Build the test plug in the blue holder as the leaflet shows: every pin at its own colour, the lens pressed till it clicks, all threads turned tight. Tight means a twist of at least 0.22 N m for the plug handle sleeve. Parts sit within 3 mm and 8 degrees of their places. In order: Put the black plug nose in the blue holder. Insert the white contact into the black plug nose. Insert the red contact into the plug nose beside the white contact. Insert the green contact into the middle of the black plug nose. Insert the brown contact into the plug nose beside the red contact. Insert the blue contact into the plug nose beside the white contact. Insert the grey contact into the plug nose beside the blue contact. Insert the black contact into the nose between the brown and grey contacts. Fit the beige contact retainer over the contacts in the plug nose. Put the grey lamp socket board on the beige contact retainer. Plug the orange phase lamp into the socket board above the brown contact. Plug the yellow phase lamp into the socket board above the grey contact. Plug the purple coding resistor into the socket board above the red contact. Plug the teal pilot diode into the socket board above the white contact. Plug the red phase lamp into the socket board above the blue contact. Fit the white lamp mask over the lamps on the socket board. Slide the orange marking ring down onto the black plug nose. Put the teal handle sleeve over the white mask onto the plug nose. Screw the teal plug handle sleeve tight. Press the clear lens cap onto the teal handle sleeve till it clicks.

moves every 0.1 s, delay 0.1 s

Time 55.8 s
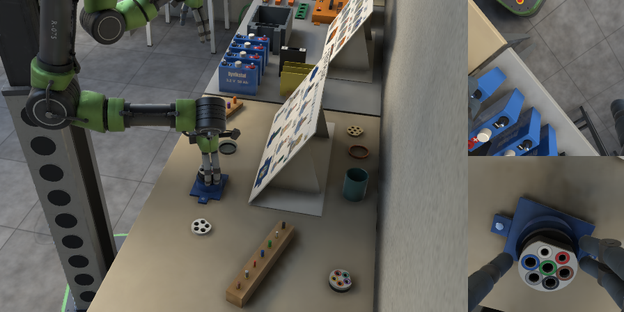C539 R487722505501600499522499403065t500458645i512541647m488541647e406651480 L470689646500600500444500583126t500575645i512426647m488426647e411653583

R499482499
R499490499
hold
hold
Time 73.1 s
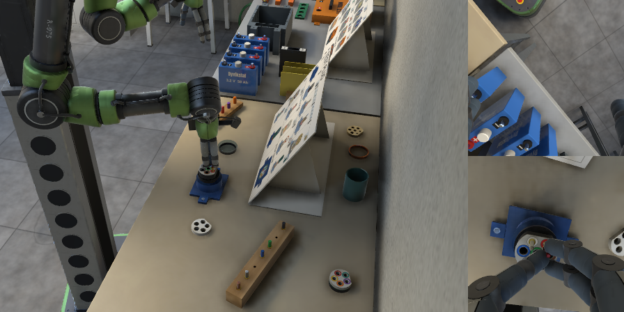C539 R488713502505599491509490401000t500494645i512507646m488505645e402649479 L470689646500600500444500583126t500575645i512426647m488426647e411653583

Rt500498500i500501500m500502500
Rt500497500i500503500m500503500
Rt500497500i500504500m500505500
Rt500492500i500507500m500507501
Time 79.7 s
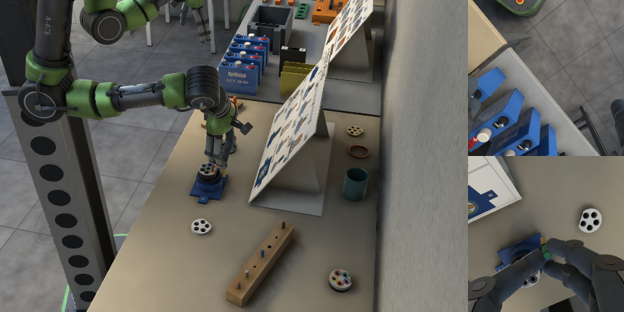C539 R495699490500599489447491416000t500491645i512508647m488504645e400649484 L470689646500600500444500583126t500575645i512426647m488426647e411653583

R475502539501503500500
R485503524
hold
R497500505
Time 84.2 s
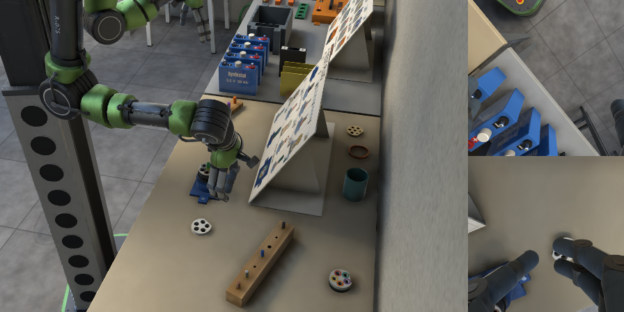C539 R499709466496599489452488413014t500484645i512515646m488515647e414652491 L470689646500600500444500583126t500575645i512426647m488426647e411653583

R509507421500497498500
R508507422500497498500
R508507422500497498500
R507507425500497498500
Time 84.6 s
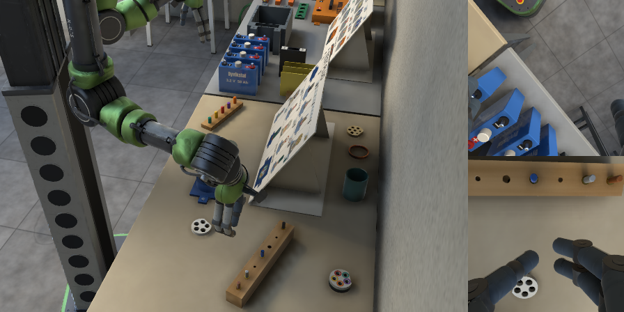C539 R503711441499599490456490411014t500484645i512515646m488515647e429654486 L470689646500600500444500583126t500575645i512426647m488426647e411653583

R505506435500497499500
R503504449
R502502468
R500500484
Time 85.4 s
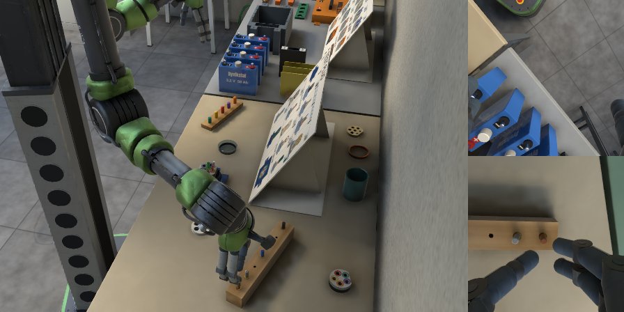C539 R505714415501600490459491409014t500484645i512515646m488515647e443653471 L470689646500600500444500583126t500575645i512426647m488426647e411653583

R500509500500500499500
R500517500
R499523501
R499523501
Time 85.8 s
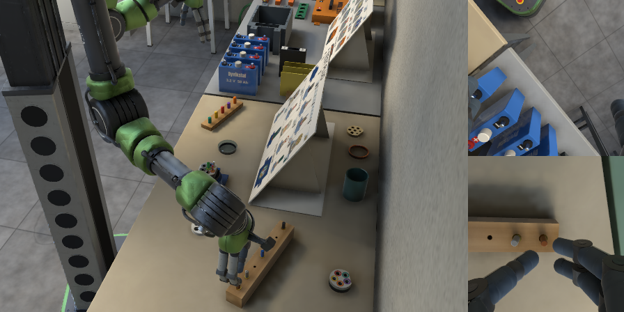C539 R505716415501600490459492409014t500484645i512515646m488515647e443653471 L470689646500600500444500583126t500575645i512426647m488426647e411653583

R499516501
R499508500
hold
hold
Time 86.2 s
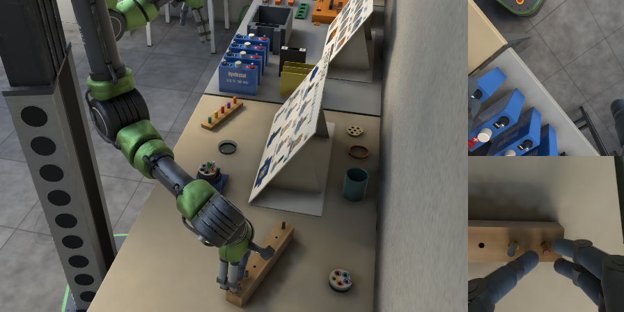C539 R505722415501600490459492409014t500484645i512515646m488515647e443653470 L470689646500600500444500583126t500575645i512426647m488426647e411653583

hold
Rt500504500i500497500m500496500
Rt500505500i500496500m500495500
Rt500505500i500496500m500495500
Rt500505500i500496500m500495500
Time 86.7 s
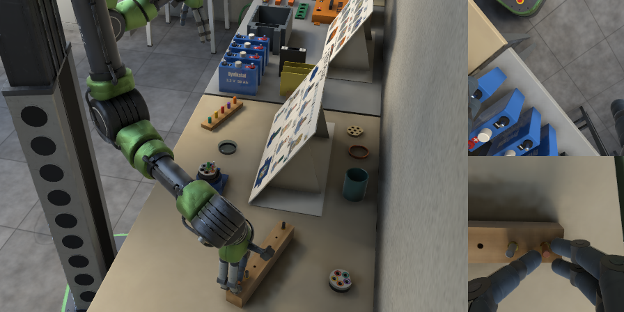C539 R505722415501600490459492409007t500488645i512513646m488511647e443653470 L470689646500600500444500583126t500575645i512426647m488426647e411653583

Rt500505500i500496500m500495500
Rt500505500i500496500m500495500
Rt500501499i500499499m500499499
Rt500504497i500496498m500498498
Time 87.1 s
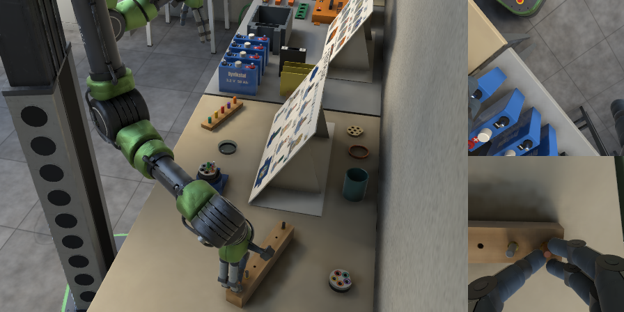C539 R505722415501600490459492409000t500492646i512511647m488506647e443653470 L470689646500600500444500583126t500575645i512426647m488426647e411653583

R499498500t500505497i500495498m500497498
R499490500i500495498
R499480501i500494498
R499472502
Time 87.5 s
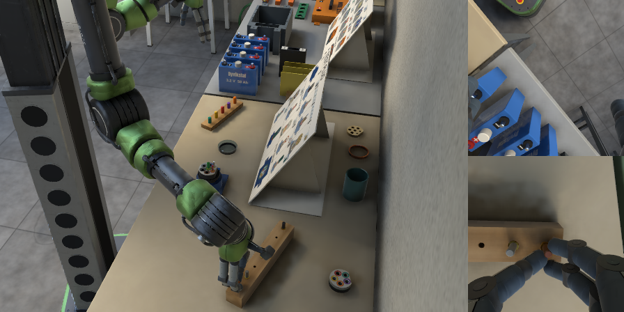C539 R505721415501600490459492409000t500493645i512511646m488504645e443653471 L470689646500600500444500583126t500575645i512426647m488426647e411653583

R498469505500499500500
R495471519500496500500
R492475536499492500500
R489481554499489500500
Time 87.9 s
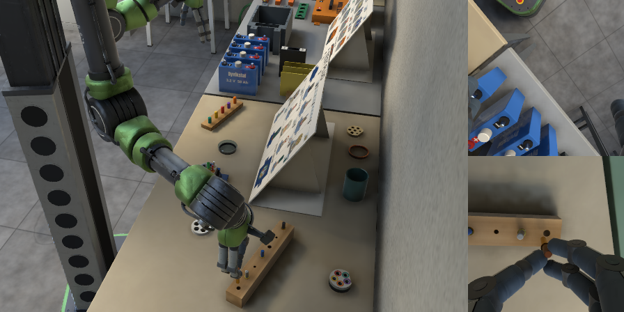C539 R505712418502599490461492408000t500493645i512510646m488504645e442654472 L470689646500600500444500583126t500575645i512426647m488426647e411653583

R487485566499487500500
R485489572499485500500
R485490573500484500500
R484491573500483501500
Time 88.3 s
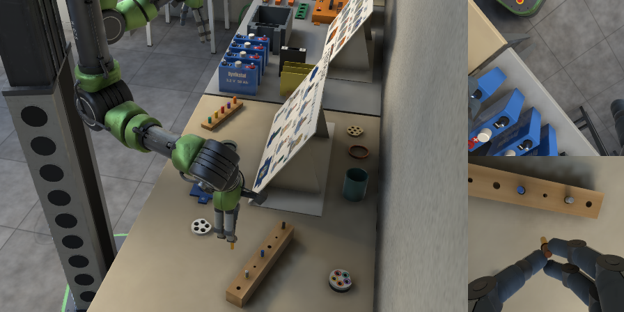C539 R501707439503599489475490404000t500493645i512510646m488504645e432655484 L470689646500600500444500583126t500575645i512426647m488426647e411653583

R483492573501483501500
R482492573501482502500
R481492573501482502500
R480491572501482501500
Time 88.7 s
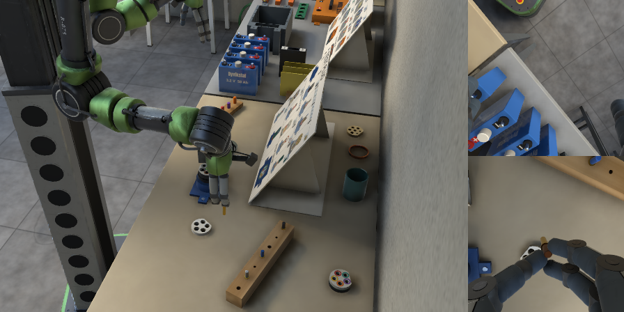C539 R496704462504599489494489401000t500493645i512510646m488504645e419653491 L470689646500600500444500583126t500575645i512426647m488426647e411653583

R478491571502482500500
R476491570502482500500
R475492567502482499500
R477493558502485499500
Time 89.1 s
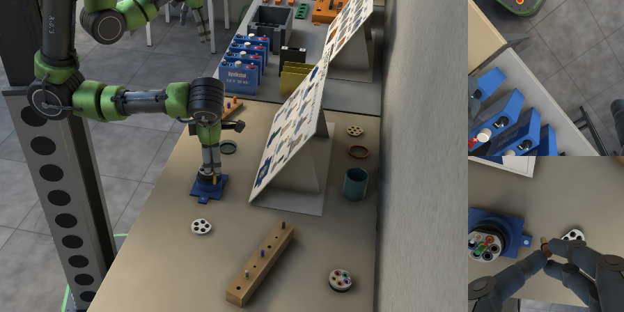C539 R490701486505599490514490402000t500493645i512510646m488504645e406650489 L470689646500600500444500583126t500575645i512426647m488426647e411653583

R481495545502488499500
R488497528502493499500
hold
hold
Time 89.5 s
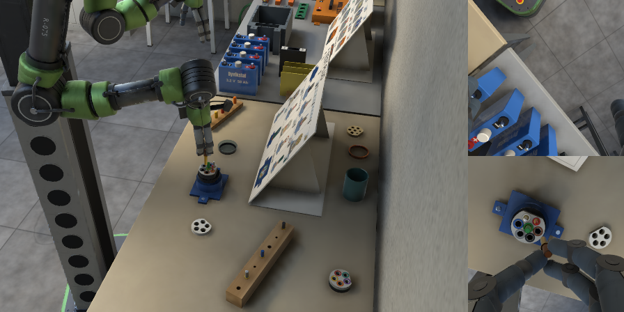C539 R484700500507599492526490404000t500493645i512510646m488504645e399648480 L470689646500600500444500583126t500575645i512426647m488426647e411653583

hold
hold
hold
R499505501500500498500
R499511502499500497500
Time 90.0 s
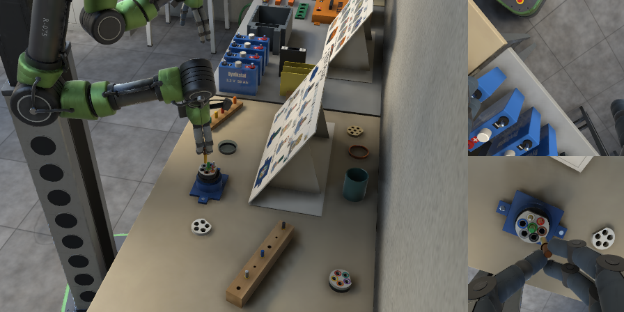C539 R484700500508599493527491404000t500493645i512510646m488504645e399648480 L470689646500600500444500583126t500575645i512426647m488426647e411653583

R499517501498500497500t500503499i500493497
R500519501498500497500
R500518500
R500517500
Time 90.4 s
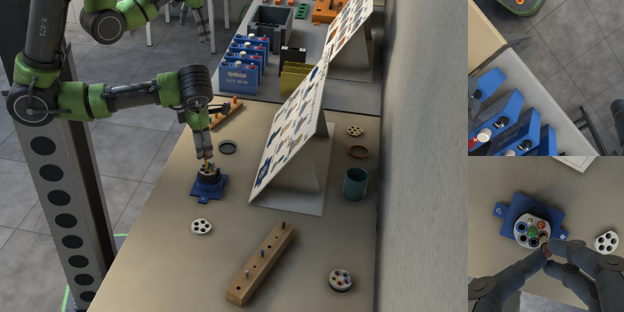C539 R484705501511599491526489404000t500492645i512510646m488504645e397648479 L470689646500600500444500583126t500575645i512426647m488426647e411653583

R500516500
R499516500
R499515500
R499515500
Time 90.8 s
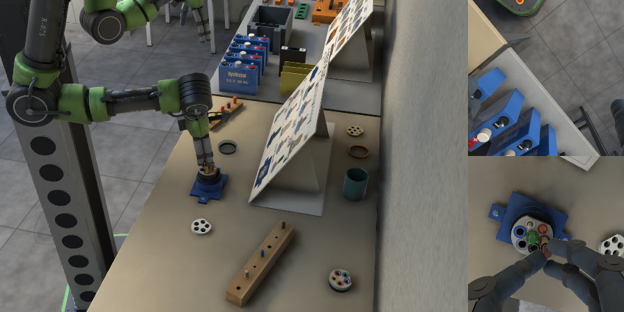C539 R484710501511599491526488404000t500492645i512510646m488504645e397647478 L470689646500600500444500583126t500575645i512426647m488426647e411653583

R500513500
R500511500
R500507499
hold
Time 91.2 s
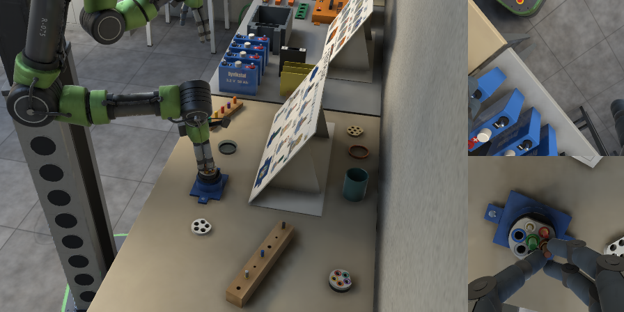C539 R484715501511599491526488404000t500492645i512510646m488504645e397648478 L470689646500600500444500583126t500575645i512426647m488426647e411653583

hold
hold
hold
R499500500t500502500i500497499
Rt500499500i500499500
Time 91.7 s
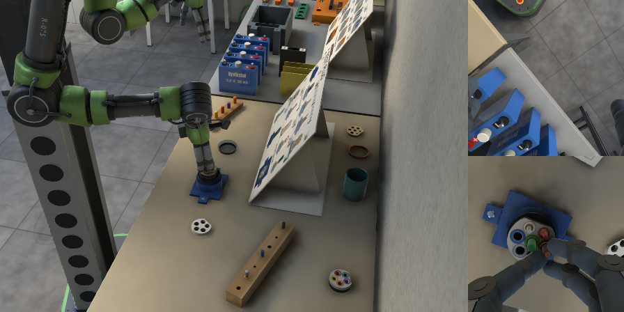C539 R484715501511599491526488404000t500492645i512510646m488504645e397648479 L470689646500600500444500583126t500575645i512426647m488426647e411653583

Rt500499500i500502500m500502500
Rt500497500i500503500m500503500
Rt500496499i500504499m500505500
Rt500494500i500505500m500508501
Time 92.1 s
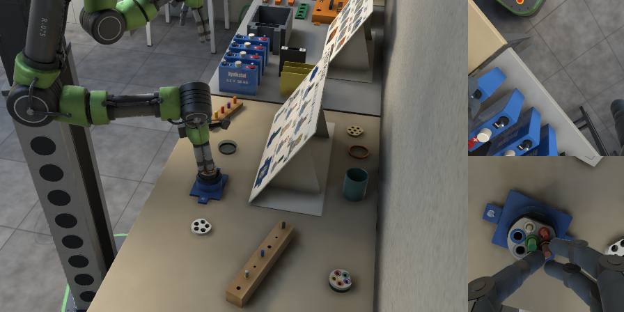C539 R484715501512599491526488404002t500490645i512512646m488505645e397648478 L470689646500600500444500583126t500575645i512426647m488426647e411653583

Ri500503500m500508501
Ri500501501
R500494500m500504501
R500485500
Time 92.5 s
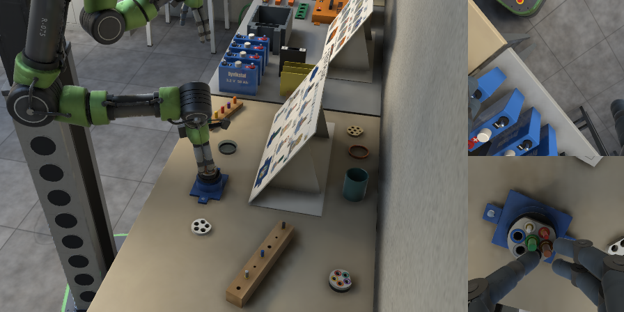C539 R484715501511599491526488404013t500485645i512516647m488513646e397648479 L470689646500600500444500583126t500575645i512426647m488426647e411653583

R503479494500501500500
R508478483500504501500
R517482468501507501500
R525490453501511501500
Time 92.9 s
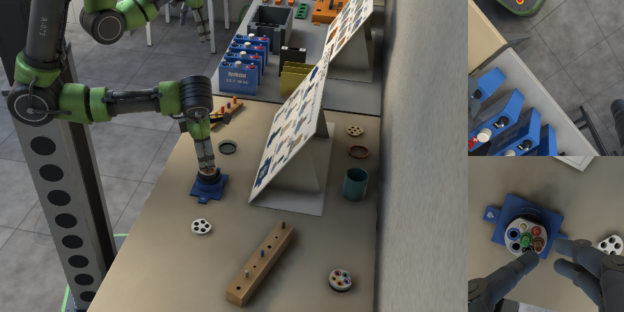C539 R486709498511599491524488404013t500485645i512515647m488515646e397648480 L470689646500600500444500583126t500575645i512426647m488426647e411653583

R531497442501513501500
R534502436501515501500
R535505434500516501500
R535507432500516501500
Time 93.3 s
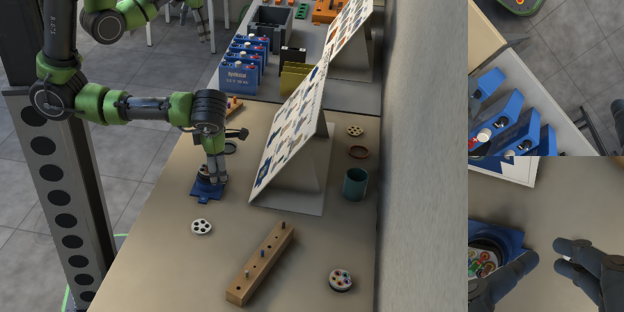C539 R495708480509599492510491401013t500485645i512515647m488515646e407651489 L470689646500600500444500583126t500575645i512426647m488426647e411653583

R535508432500516501500
R535508432500515501500
R535508433500515501500
R535508434500515501500
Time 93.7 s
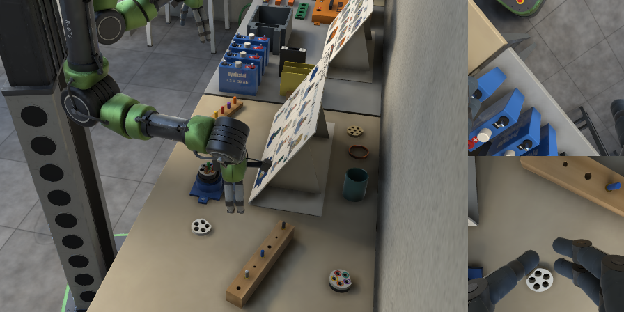C539 R507711458506599491493492401013t500485645i512515647m488515646e424654487 L470689646500600500444500583126t500575645i512426647m488426647e411653583

R532507440500514501500
R526506450499512500500
R517504465499508500500
R509502481499505500500
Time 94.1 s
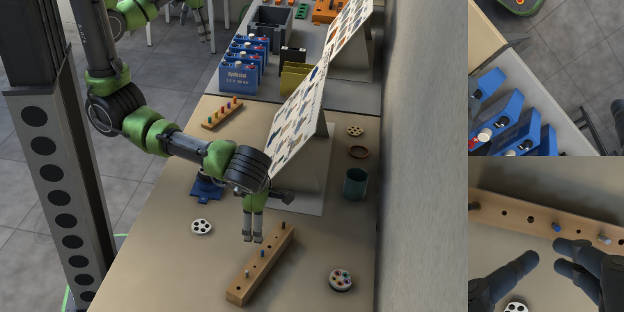C539 R517714440503600491478492403013t500485645i512515647m488515646e440654478 L470689646500600500444500583126t500575645i512426647m488426647e411653583

R503500492
hold
hold
hold
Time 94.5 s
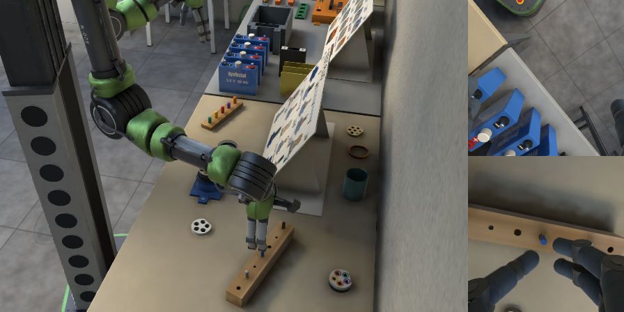C539 R519714436503599490475491404013t500485645i512515647m488515646e443654475 L470689646500600500444500583126t500575645i512426647m488426647e411653583

R499508501
R499517501
R499523501
R499523500
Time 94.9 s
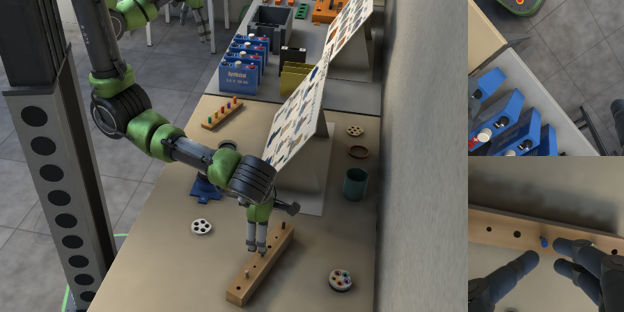C539 R519717436503599490475491404013t500485645i512515647m488515646e443654475 L470689646500600500444500583126t500575645i512426647m488426647e411653583

R499516500
hold
hold
hold
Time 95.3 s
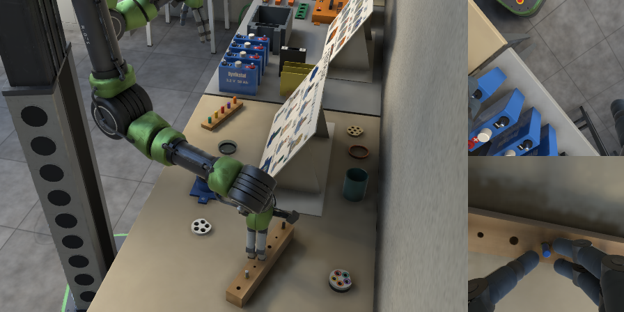C539 R519722436503599490475491404013t500485645i512515647m488515646e444654475 L470689646500600500444500583126t500575645i512426647m488426647e411653583

hold
Rt500504500i500494500m500496500
hold
Rt500504500m500495500
Rt500505500i500494499m500495500
Ri500494499m500495500
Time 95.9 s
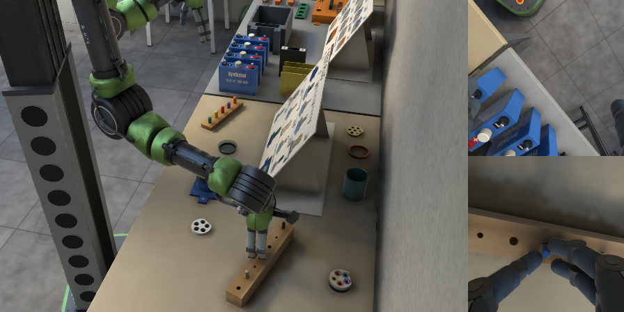C539 R519722436503599490475491404005t500488645i512510647m488511646e444654475 L470689646500600500444500583126t500575645i512426647m488426647e411653583

Rt500502500i500499500m500495500
Ri500498499m500500499
Rt500504498i500496498m500498499
Rt500507497i500493497m500498498
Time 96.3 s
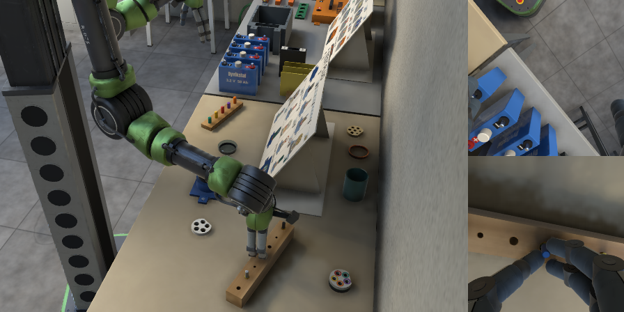C539 R519722436503599490475491404001t500490646i512509647m488506646e444654475 L470689646500600500444500583126t500575645i512426647m488426647e411653583

Rt500506497m500497499
R499494500
R499484500
R498475501i500493497
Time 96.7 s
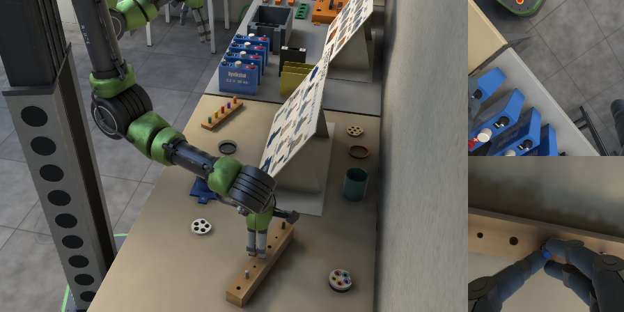C539 R519722436503599490475491404000t500492645i512509647m488504645e443654475 L470689646500600500444500583126t500575645i512426647m488426647e411653583

R498468503
R493467513
R486468529500499500500
R478472546500498500500
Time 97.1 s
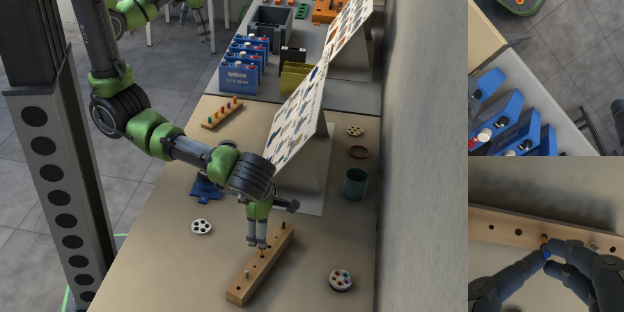C539 R518713437503599490475491404000t500492645i512509647m488504645e442654476 L470689646500600500444500583126t500575645i512426647m488426647e411653583

R472476559500498500500
R468480566501497500500
R467483569
R467486569501498500500
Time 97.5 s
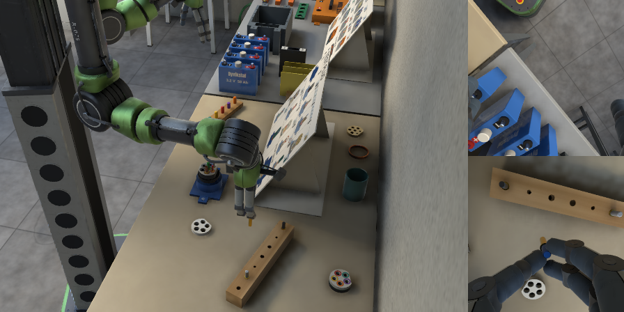C539 R511705454503599490477491403000t500492645i512509647m488504645e430655485 L470689646500600500444500583126t500575645i512426647m488426647e411653583

R467487570501498500500
R466489570501497500500
R466490570501497500500
R466492570501497500500
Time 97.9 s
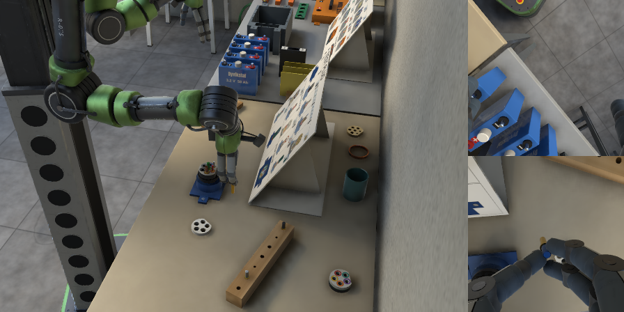C539 R501701477504599490480491402000t500492645i512509647m488504645e413652489 L470689646500600500444500583126t500575645i512426647m488426647e411653583

R467495569
R470499563501498500500
R475502553501498500500
R482504538
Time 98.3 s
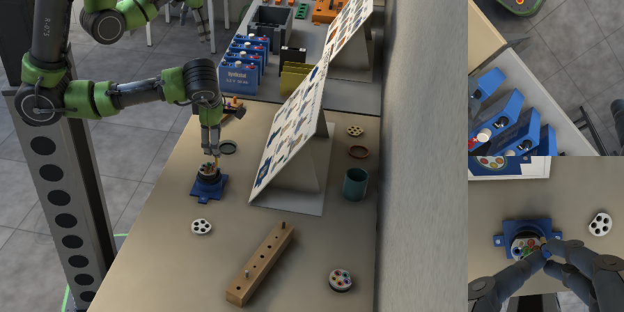C539 R490699499504599490482490402000t500492645i512509647m488504645e400649480 L470689646500600500444500583126t500575645i512426647m488426647e411653583

hold
hold
R498500503
hold
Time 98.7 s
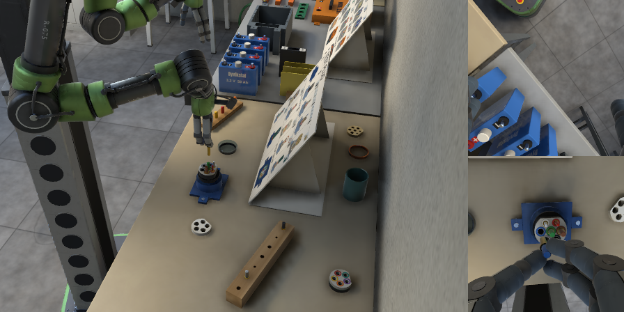C539 R486700509504599490484491402000t500492645i512509647m488504645e398648473 L470689646500600500444500583126t500575645i512426647m488426647e411653583

hold
R500505500499500499500
R500511500498500497500
R500517500
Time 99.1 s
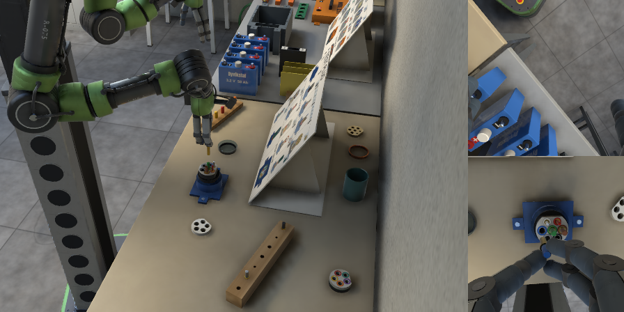C539 R486700509504599490484491402000t500492645i512509647m488504645e398647473 L470689646500600500444500583126t500575645i512426647m488426647e411653583

R500519500498500498500
R500518500t500504499i500492497
R500517500
R500515500
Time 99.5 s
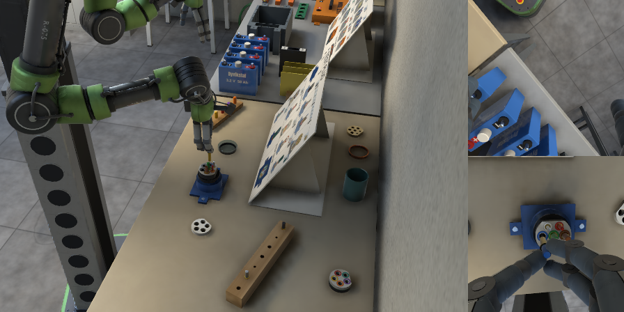C539 R486706509506599488483489402000t500492645i512509647m488504645e398647471 L470689646500600500444500583126t500575645i512426647m488426647e411653583

R499514500
R499512500
R499510500
hold
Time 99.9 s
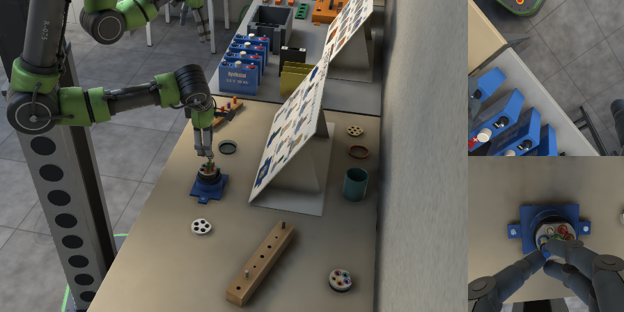C539 R486710509506599488483489402000t500491645i512508647m488504645e398647471 L470689646500600500444500583126t500575645i512426647m488426647e411653583

R500503500
hold
hold
hold
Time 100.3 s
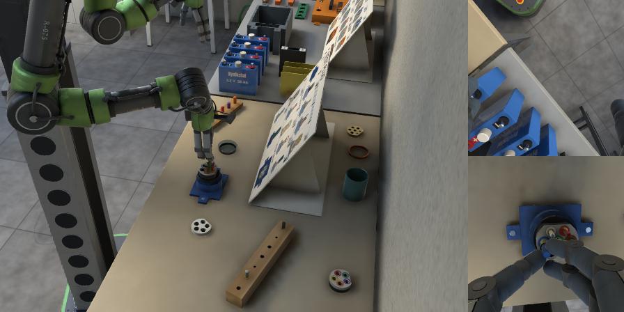C539 R486712509506599488483489402000t500491645i512508647m488504645e398647471 L470689646500600500444500583126t500575645i512426647m488426647e411653583

Rt500503499i500494498
Rt500501500i500498499
Rt500499500i500501500m500501500
Rt500498500i500502500m500503500
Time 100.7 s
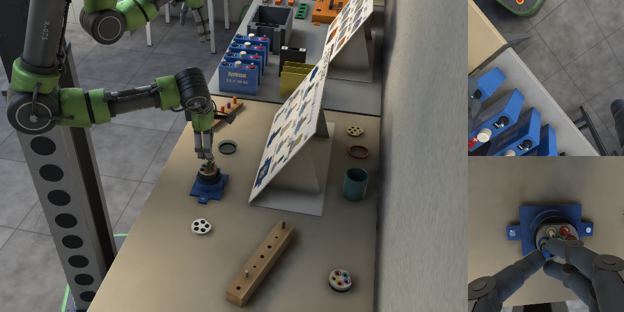C539 R486712509506599488483489402000t500491645i512509647m488504645e398647471 L470689646500600500444500583126t500575645i512426647m488426647e411653583

Rt500497500i500503500m500504500
Rt500496499i500504499m500505500
Rt500495500i500505500m500507501
Ri500503500m500507502
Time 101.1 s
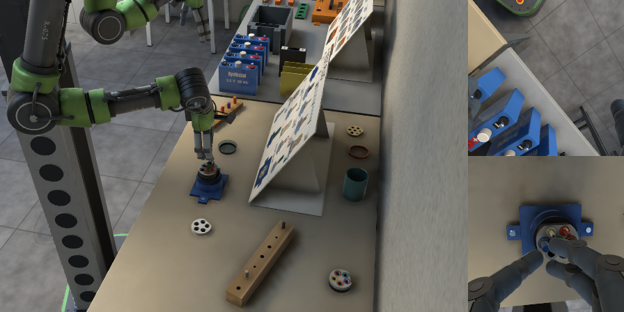C539 R486712509506599488483489402004t500488645i512512647m488507645e398647471 L470689646500600500444500583126t500575645i512426647m488426647e411653583

hold
Rm500503501
R499499499m500502500
R500491498
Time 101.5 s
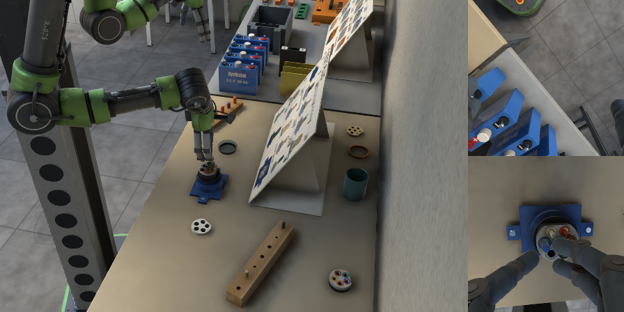C539 R486712509506599488483489402012t500484645i512515647m488514647e398647471 L470689646500600500444500583126t500575645i512426647m488426647e411653583

R501483494
R506481480500502501500
R513485464500504501500
R519492447500506502500
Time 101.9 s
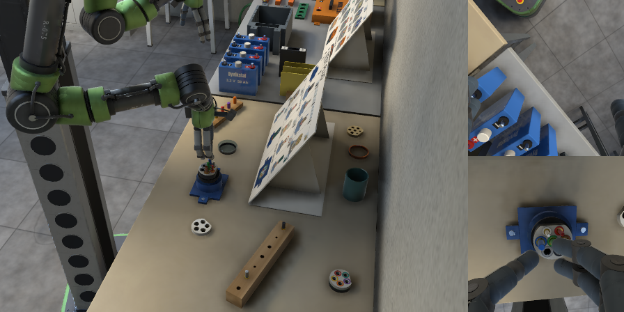C539 R487708507506599488483489402013t500484645i512515647m488515646e398647473 L470689646500600500444500583126t500575645i512426647m488426647e411653583

R522497437500507502500
R523502430500507502500
R523504427500507502500
R522506426500508501500
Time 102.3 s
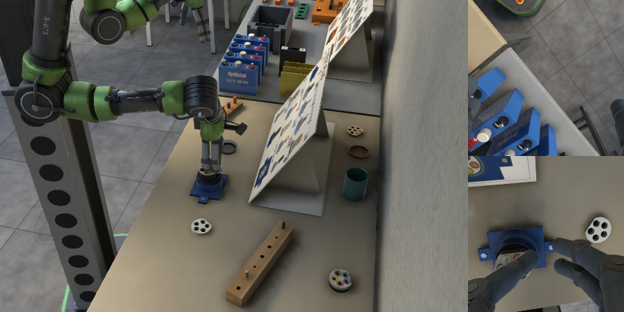C539 R493707489503599489476490403013t500484645i512515647m488515646e402649486 L470689646500600500444500583126t500575645i512426647m488426647e411653583

R521507425500509501500
R519508425500509500500
R518508424500509500500
R516508424500509499500
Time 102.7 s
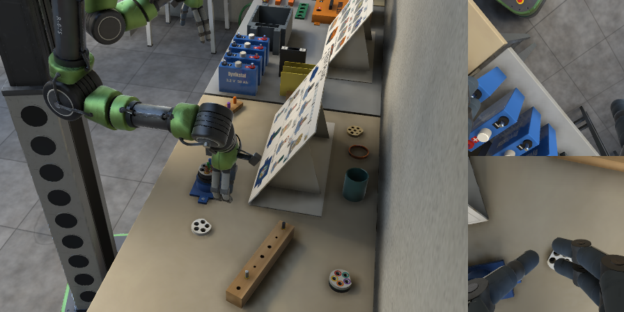C539 R500709465501599490468491406013t500484645i512515647m488515646e416653491 L470689646500600500444500583126t500575645i512426647m488426647e411653583

R516508425500509499500
R516508425499509500500
R515508428499509500500
R513507438499508500500
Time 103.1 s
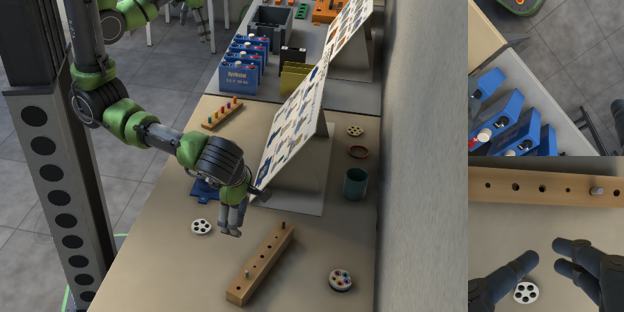C539 R506712441501600490458492409013t500484645i512515647m488515646e431655485 L470689646500600500444500583126t500575645i512426647m488426647e411653583

R509505451500506500500
R505503470
R502500485
R500499495499501499500
